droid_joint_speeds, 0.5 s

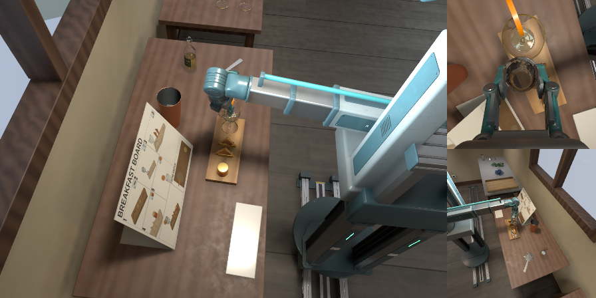R joints -86 94 107 103 -17 -100 -73, 164 637 1016, 28 -13 -95, -40 -91 0, 37. Torso joints 696. Base. Camera -611 608 2046, 51 1 -86, 10 -99 4

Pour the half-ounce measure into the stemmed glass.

[0.06, -0.24, 0.066, 0.066, -0.51, 0.08, -0.02, 0.70, 0.000, 0.000, 0.000, 0.000]
